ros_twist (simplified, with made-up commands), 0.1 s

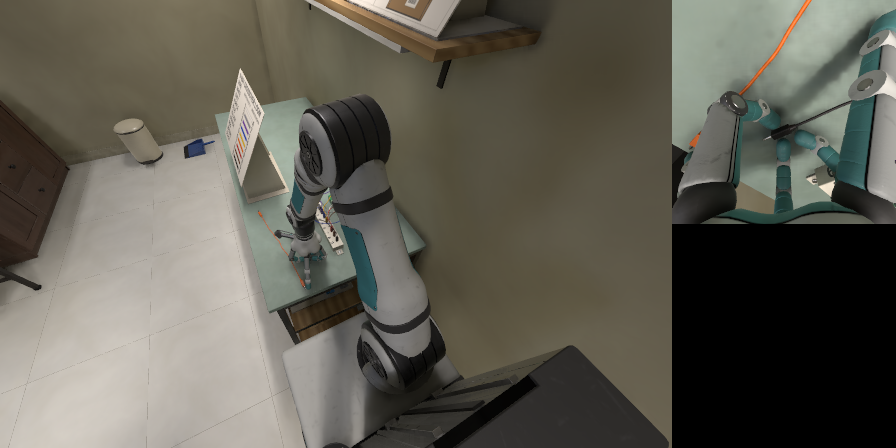R 474 47 -1, 0 0 -100, -6 -100 0, 25, tips 0 -20 132, 112 -37 130, 12 17 132, -12 16 132, -113 -37 129. Base. Head -25 51. Camera 10 155 780, 57 -27 -78, -42 -91 0

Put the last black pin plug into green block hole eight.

twist: {linear: {x: 0.000, y: 0.000, z: 0.000}, angular: {x: 0.00, y: 0.00, z: 0.00}}
gripper: {position: 0.017}
thumb: {thumb_x: 0.000, thumb_y: 0.040, thumb_z: 0.000}
index: {index_x: 0.000, index_y: 0.000, index_z: 0.000}
middle: {middle_x: -0.020, middle_y: -0.020, middle_z: 0.000}
ring: {ring_x: 0.020, ring_y: -0.030, ring_z: 0.000}
little: {little_x: 0.000, little_y: 0.000, little_z: 0.000}
cmd_vel: {linear: {x: 0.000, y: 0.000}, angular: {z: 0.00}}
head: {pan: 0.00, tilt: 0.00}
